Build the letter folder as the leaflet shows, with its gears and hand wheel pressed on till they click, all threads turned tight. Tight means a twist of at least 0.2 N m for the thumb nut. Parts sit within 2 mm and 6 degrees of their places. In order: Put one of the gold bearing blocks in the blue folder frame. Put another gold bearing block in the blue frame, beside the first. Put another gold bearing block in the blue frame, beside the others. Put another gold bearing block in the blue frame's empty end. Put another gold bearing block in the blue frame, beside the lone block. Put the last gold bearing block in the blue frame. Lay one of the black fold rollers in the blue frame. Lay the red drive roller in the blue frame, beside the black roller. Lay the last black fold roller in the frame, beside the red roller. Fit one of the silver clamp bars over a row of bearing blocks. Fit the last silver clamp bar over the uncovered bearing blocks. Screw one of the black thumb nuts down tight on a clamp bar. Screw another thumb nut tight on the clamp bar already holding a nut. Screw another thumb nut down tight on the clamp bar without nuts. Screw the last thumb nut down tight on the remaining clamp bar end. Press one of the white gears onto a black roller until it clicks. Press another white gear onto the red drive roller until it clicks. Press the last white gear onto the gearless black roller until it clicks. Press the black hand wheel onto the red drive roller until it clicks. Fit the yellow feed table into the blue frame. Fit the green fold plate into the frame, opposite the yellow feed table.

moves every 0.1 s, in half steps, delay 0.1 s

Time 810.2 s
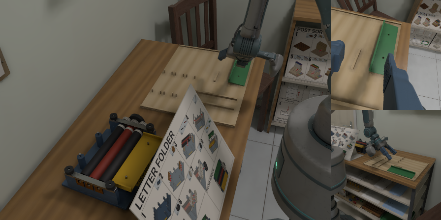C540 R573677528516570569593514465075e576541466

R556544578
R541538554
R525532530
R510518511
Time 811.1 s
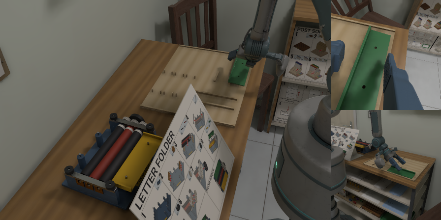C540 R584688543516570570593514465075e582550479

hold
R500496496
hold
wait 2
R504500500499500498500
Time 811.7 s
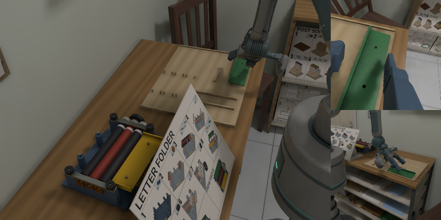C540 R584688543516570570593514465075e582550478

R508504503498498496500
R507518501
R504530498
R501536497
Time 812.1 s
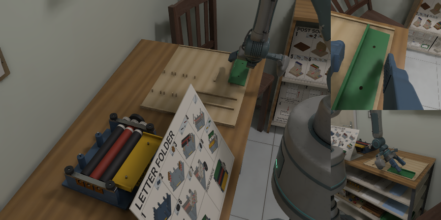C540 R585690543517570569593512465075e582551480

R499530498
R501518497
hold
hold
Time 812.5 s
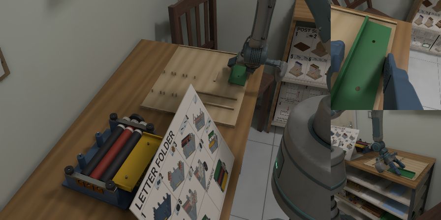C540 R585696544517570569593512465075e580557484

R501500497500500500482
hold
hold
hold
hold
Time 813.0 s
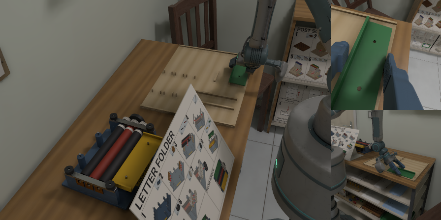C540 R585696544517570570593512466068e580557484

hold
R501496497
R501478497
R501454497
R498428495
R486418489500502500500
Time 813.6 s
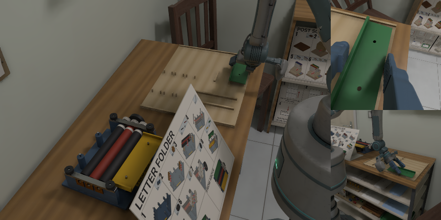C540 R585692544517570569593512465068e581554481

R451430467501502497500
R413452447
R389474433500502496500
R387482432
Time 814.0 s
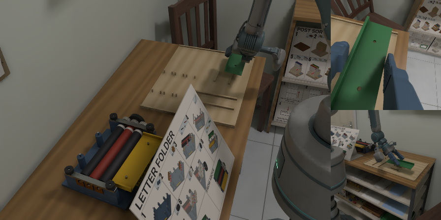C540 R572678536518570569593511464068e573542466

R388486432
R388486432500500500500
R386486431499500498500
R386488431
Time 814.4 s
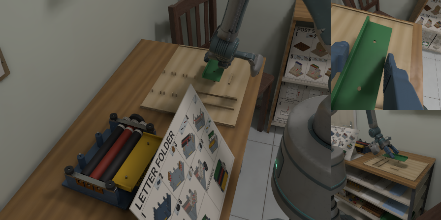C540 R552676524520570569593509463068e562542457

R387488428
R389488427500500500500
R390486424499500498500
R392486423
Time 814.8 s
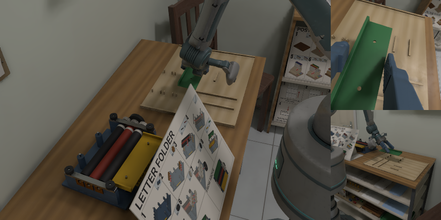C540 R529674509522570568592508463068e550543444

R395486422499500498500
R397486419500502500500
R398486416500502500500
R398486414
